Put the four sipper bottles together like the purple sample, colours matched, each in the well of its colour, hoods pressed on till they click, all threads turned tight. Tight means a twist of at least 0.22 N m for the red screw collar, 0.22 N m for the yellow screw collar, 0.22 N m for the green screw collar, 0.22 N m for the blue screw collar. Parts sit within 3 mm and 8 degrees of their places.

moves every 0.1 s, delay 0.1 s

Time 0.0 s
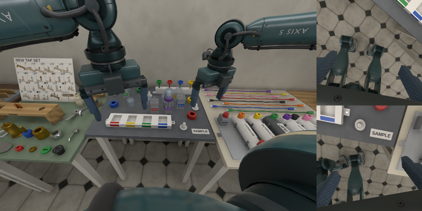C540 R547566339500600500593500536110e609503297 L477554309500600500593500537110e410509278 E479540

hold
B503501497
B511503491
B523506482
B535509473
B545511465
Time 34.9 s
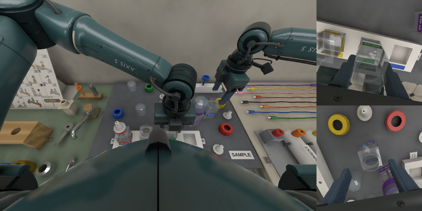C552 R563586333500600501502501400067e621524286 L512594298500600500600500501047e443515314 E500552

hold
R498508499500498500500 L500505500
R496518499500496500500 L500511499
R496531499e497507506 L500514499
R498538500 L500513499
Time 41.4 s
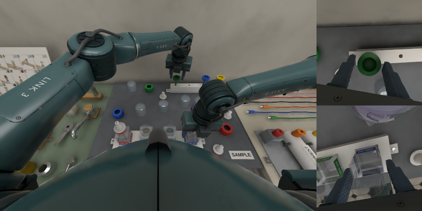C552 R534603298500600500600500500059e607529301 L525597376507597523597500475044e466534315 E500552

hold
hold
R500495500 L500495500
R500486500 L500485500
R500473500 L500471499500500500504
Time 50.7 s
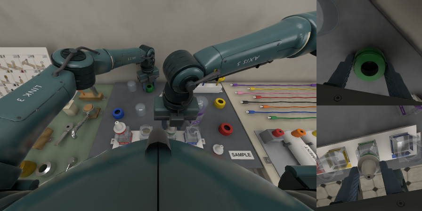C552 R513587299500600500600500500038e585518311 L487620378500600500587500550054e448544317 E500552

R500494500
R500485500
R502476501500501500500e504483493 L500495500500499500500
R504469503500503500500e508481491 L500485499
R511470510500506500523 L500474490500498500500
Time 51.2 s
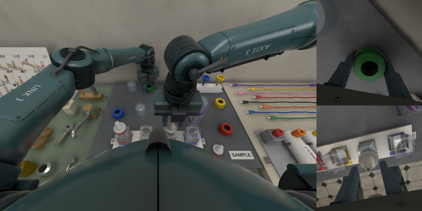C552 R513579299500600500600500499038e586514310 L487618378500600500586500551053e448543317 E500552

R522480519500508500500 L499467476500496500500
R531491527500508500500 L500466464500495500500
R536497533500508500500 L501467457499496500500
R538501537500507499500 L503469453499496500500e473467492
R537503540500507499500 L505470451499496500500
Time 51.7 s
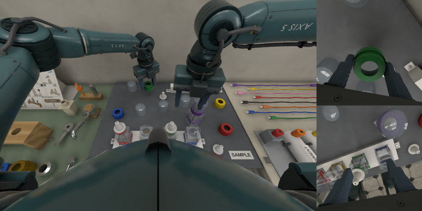C552 R528572312499600500599501485061e600514302 L488601361500600500583500556053e433529316 E500552

R535504541500506500500e520509487 L507472450499497500500
R534505542500506500500e515507490 L510473450499497500500
R532507543501506500500e508508495 L512474450499497500500
R530508545501506499500e504508499 L515475450500497500500
R528508546500506499500e499507503 L517477451499497500500
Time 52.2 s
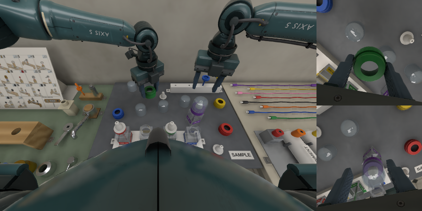C552 R546575334500600500597500474061e610519296 L493586335500600500579499561053e424514311 E500552

R526508547500506500500e495505506 L520478451499497500500
R523509547501506500500 L523480451499496500500
R521510548501506500500 L525482452500496500500
R520512549501507500500 L526486454499496500500
R518513550501508500500 L526492459499496500500
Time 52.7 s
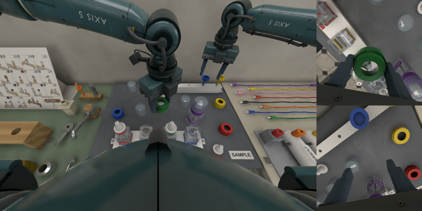C552 R560579360500600499593500463061e607523300 L504575309500600501575500567053e431503308 E500552

R513512543501508500500 L521501469499496500500
R508510531501508500500 L512510482500496500500
R503507518501507499500 L505512492e509499500
hold
hold
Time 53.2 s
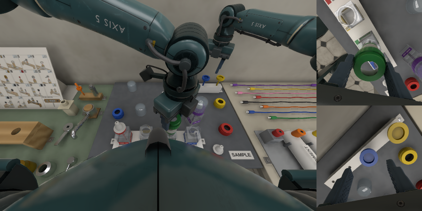C552 R566585376500600500587500450061e597527308 L512577298500600500570500571053e442499308 E500552

hold
hold
R500505501 L502509501
R500511501 L503518501
R500521500 L502521501
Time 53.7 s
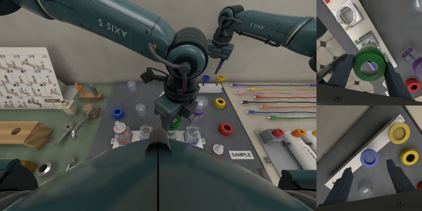C551 R566586376500600500587500450061e597527308 L512580298500600500571500571053e443500308 E500552

R500526500 L500520501
R500523499 L500520500
R500515500 L500519500
R500507500 L500513500
L500507500
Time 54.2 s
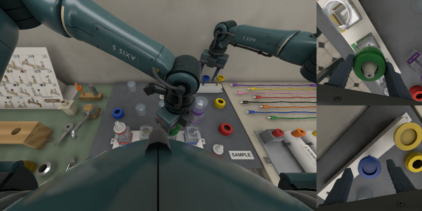C552 R566596376500600500587500450061e596532308 L512590298499600500571500571053e446505311 E500552

L500504500500500499500
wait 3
L501501500
L501498500
L500497500
L499498501
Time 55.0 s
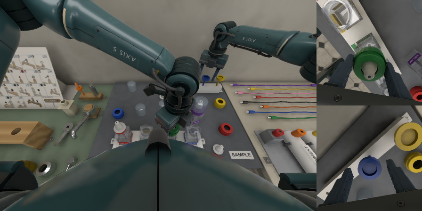C552 R565596376500600500587500451061e596532308 L513590298500600500570500571053e446505311 E500552

L499500500
L500503500
L500504500
L500504500
hold
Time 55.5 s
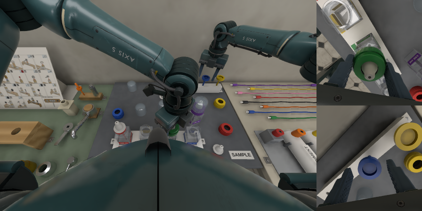C552 R565596376500600500587500451061e597532308 L512591298500600500570500571053e445506311 E500552

L500502500
hold
hold
L500500501500521500500
L500500501500541500500e498507503
L500500501501550500500
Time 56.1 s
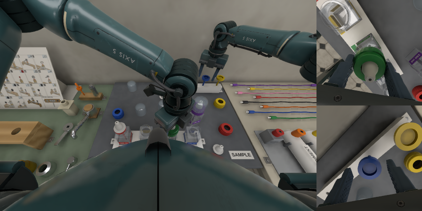C552 R565596376500600500587500450061e596532308 L512591298500600499578500562053e445507312 E500552

L500500501501551500500
L500500500501551500500
L500500500500550500500
L500500500500551500500e498507502
L501500501500551500500
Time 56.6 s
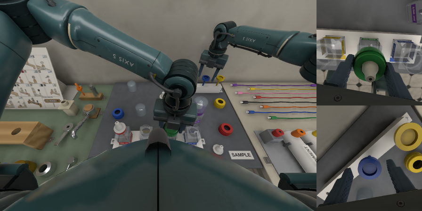C552 R566596376500600500587500450061e596532308 L512592298500600500597500475053e443513314 E500552

L501500501500551500500
L500500501501550500500
L500501500501551500500e498506502
L500500501501548500500
L500500501500534500500
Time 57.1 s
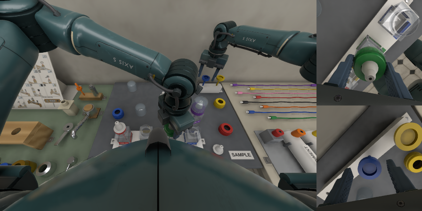C552 R565596376500600500587500451061e596532308 L512592298500600500537500407053e442517315 E500552

L500500501501518500510
L500500501501507500500
hold
hold
L500501499501496500500
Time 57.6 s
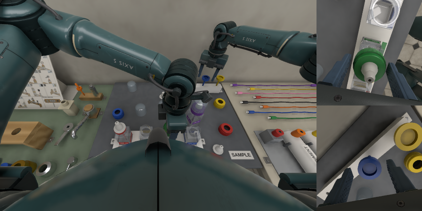C552 R565597376500600500587500451061e596533308 L512592298500600499504499400063e442518315 E500552

L500500499500478500500
L500500500500458500500e502492498
L500500501500448500500
L501500500500446499500
L500500500500445499500e502490497
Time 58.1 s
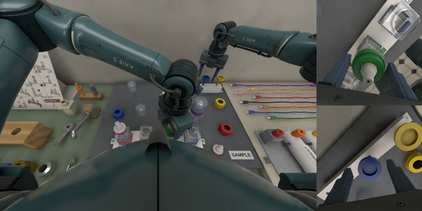C552 R565597376500600500587500451061e596533308 L512592298500600500552500415063e443516315 E500552

L500500500500446500500
L500500500500446500500
L500500500500446499500
L500500500500446499500e502489496
L500500499500446499500
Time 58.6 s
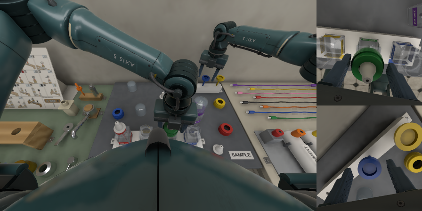C552 R565597376500600500587500451061e596533308 L512592298500600500600500499063e444511313 E500552

L500500499500446499500
L500500500499446499500e504488495
L500500500499446500500
L500500500500445500500
L500500500500445500500
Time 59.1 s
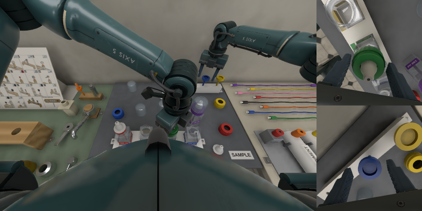C552 R565596376500600500587500451061e597532308 L512592298500600500555500583063e446505311 E500552

L500500500500446499500e506485492
L500500500500446499500
L500500500500446500500
L500500500500446500500
L500500500500446500500e510483488
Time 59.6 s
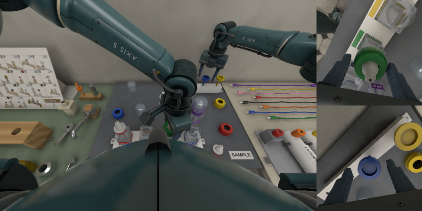C552 R566596376500600500587500451061e596532308 L512592298500600500459500591063e449498307 E500552

L500500500500446499500
L500500500500446499500
L500500500500446500500
L500500499500446500500
L500500499500446500500
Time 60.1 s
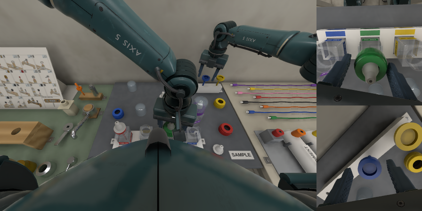C552 R566596376501600500587500451061e597532308 L512592298500600500401500514063e455489300 E500552

L500501500500446500500
L500500500500446499500
L500500500500449499500
L499500500500465500500
L500500500500482500500
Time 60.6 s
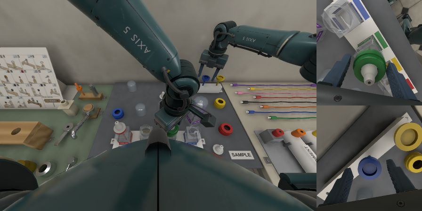C552 R565596376500600500587500451061e596532308 L512592298500600500434500425063e463481291 E500552

L500500500500493500500
hold
L500500500
L500500500500501500482
hold
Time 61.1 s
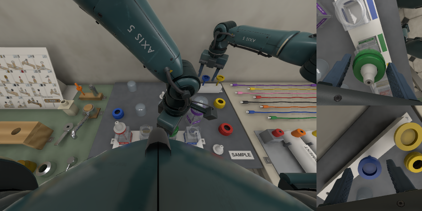C552 R565596376500600500587500451061e596532308 L512592298500600500448500415063e464480289 E500552

hold
hold
hold
hold
L500500500500522500500
L500500500500544500500
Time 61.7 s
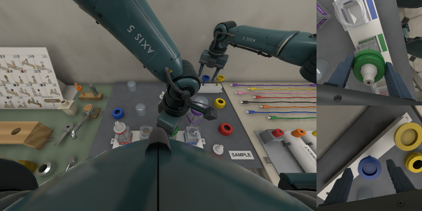C552 R565596376500600500587500451061e596532308 L512592298500600500447500415054e464480289 E500552

L500500501500554500500
L501500501500554500500
L501500501500554500500
L501500501500554500500
L501500501501554500500
